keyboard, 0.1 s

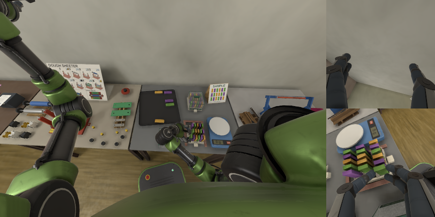R 173 700 239, 67 74 -6, -25 15 -96, 20, tips 0 -20 145, 12 20 147, -12 15 146. L -499 54 508, -39 -28 88, -22 95 21, 126, tips 0 75 145, 12 -74 147, -12 -74 147. Base. Head -14 57. Camera 781, 0 84 54, 100 0 0

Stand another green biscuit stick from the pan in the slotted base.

R> f1 x16
